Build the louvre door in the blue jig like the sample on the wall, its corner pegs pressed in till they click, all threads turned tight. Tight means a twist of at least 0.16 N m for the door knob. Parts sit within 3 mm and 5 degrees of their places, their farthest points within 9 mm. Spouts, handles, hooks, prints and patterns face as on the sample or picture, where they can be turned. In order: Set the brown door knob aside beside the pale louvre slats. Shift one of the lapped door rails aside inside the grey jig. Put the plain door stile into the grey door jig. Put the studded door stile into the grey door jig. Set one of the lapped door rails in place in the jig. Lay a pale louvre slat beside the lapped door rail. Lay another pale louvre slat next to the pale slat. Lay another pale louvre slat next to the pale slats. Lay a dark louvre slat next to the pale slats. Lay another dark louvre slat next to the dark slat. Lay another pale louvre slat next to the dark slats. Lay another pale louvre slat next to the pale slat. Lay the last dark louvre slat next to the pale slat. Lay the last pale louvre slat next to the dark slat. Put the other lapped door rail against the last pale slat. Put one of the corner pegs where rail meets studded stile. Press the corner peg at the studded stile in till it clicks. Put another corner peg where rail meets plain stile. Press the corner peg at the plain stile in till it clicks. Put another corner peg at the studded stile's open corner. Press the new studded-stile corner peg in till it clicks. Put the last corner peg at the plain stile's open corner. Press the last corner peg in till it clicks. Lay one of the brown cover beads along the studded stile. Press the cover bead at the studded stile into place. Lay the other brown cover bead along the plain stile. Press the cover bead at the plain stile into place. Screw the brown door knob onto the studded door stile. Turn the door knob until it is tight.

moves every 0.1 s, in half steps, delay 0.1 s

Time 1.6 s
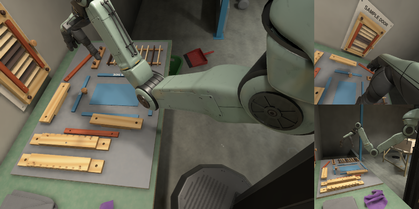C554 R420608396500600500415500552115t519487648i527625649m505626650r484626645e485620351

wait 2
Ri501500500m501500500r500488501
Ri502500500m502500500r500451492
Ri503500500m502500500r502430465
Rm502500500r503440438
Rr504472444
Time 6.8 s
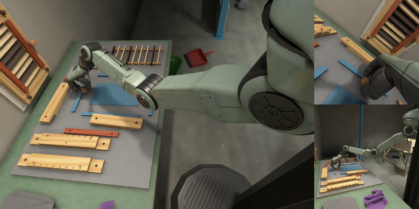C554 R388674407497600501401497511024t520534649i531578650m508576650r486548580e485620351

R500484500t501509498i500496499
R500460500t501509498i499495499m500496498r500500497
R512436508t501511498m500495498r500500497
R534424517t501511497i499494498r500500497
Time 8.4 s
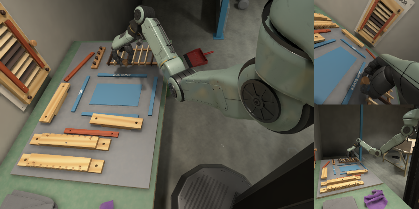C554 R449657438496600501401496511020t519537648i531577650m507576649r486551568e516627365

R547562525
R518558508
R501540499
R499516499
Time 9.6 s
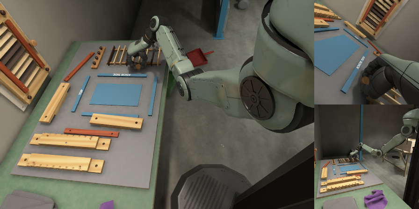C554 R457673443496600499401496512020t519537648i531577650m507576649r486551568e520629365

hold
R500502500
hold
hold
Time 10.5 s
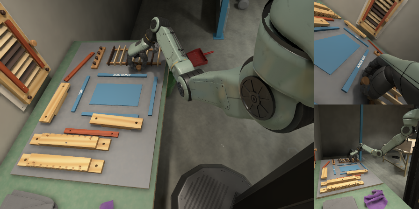C554 R458674443496600499401496512023t519535649i531578650m507577649r486552568e520629365

Rt500499500m500501500
Rt500497500i500503500m500503500
Rt500492500i500507500m500508500r500499503
Rt500492500i500507500m500508500r500499506
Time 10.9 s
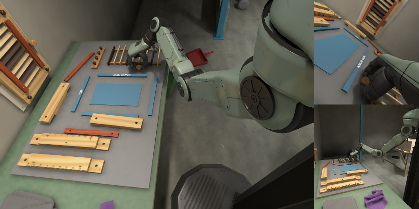C554 R458674443496600499401496512030t519532649i531581650m507581649r486551568e520629364

Ri500504500m501505500r500499506
Rt500498500r500499507
Rr500499505
R500496500r500498505
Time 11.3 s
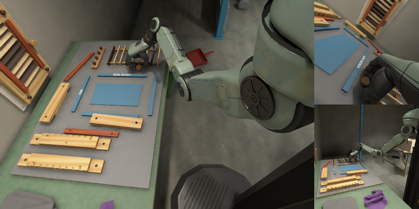C554 R458674443496600499401496512040t519526649i531586650m508586649r486550577e520629364

R500476500
R500456500
R500448500
R500452500
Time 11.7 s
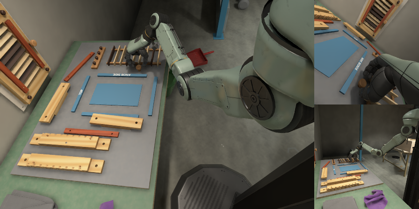C554 R458666443496600500401496512040t519526649i531586650m508586649r486548579e520628365

R500472500
R499492499
hold
R500500500
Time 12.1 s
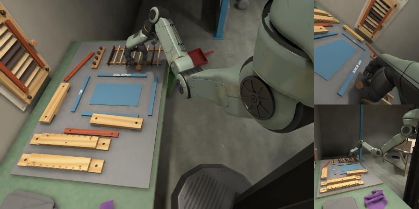C554 R457663443496600499401496512040t519526649i531586650m508586649r486548579e519627366

hold
B500500497
B499500490
B498500483
B497500476
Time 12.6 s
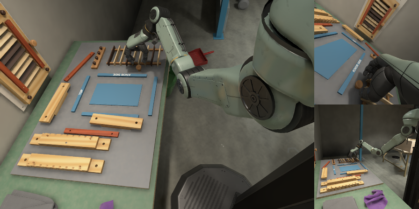C554 R461663444496600500401496514040t519526649i531586650m508586649r486548579e522627367

R503498500 B497500470
B496500464
R501500501 B496500459
B495500453
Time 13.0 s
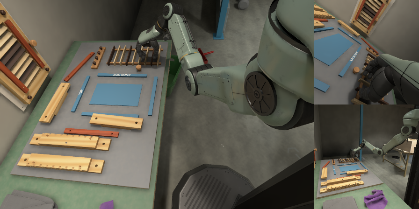C554 R478663453496600500403496523040t519526649i531586650m508586649r486548579e532627370

B495500448
B494500444
B494500441
R501500499 B493500438
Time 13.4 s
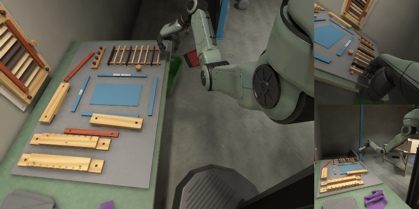C554 R508663463496600501408496539040t519526649i531586650m508586649r486548579e548627372

B493500435
B493500433
B493500432
R500500500 B492500432
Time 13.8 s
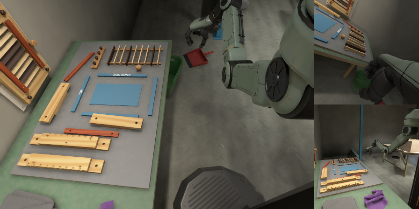C554 R547663468496600501417496556040t519526649i531586650m508586649r486548579e568627371

B492500432
B493500433
B493500435
B493500437
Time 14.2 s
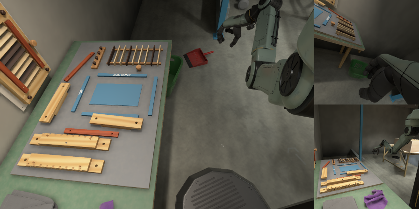C554 R587663465496600502431496572040t519526649i531586650m508586649r486548579e588627366

B494500440
B494500444
B494500448
B495500453
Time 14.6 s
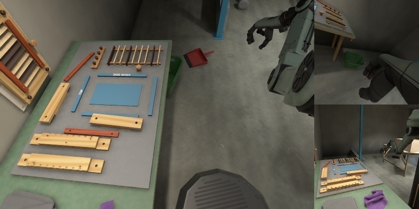C554 R620663456497600503445496583040t519526649i531586650m508586649r486548579e603627359

B496500458
R499500501 B496500464
R497500503 B496500470
B497500477
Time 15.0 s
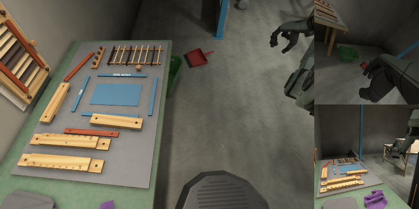C554 R642663447497600503456496589040t519526649i531586650m508586649r486548579e613627353

B498500483
R496500501 B499500490
hold
R499500501
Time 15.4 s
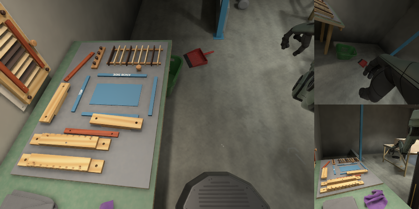C554 R649663443497600504460496591040t519526649i531586650m508586649r486548579e615627350

hold
hold
hold
hold
R500500497 B501500500
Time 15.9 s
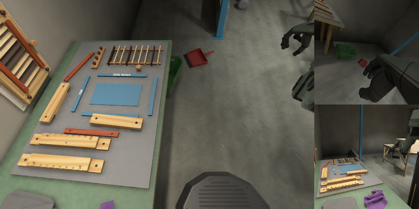C554 R649663443497600503460496591040t519526649i531586650m508586649r486548579e615627351

R499500493 B503500500
R499500490 B504500500
R499502490 B505500500
R499500487 B507500500
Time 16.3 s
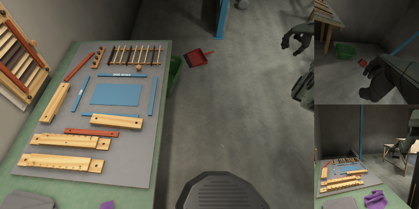C554 R649663442497600504460496591040t519526649i531586650m508586649r486548579e615629351

R499498484 B508500500
R501500483 B509500501
R500502482 B510500501
R500500479 B511500501
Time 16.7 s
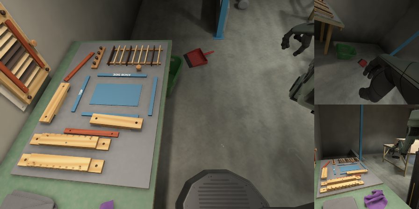C554 R649663443497600504460496591040t519526649i531586650m508586649r486548579e614631352

R498500477 B512500500
R499500474 B513500500
R500500473 B514500500
R502500472 B515500501
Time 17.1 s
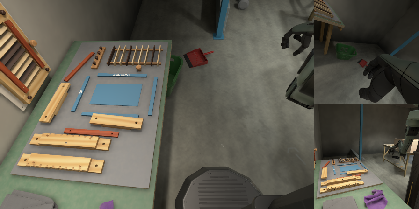C554 R649663443497600504460496591040t519526649i531586650m508586649r486548579e613634354

R499500472 B515500501
R497502470 B515500501
R500500467 B516500500
R502500466 B517500500
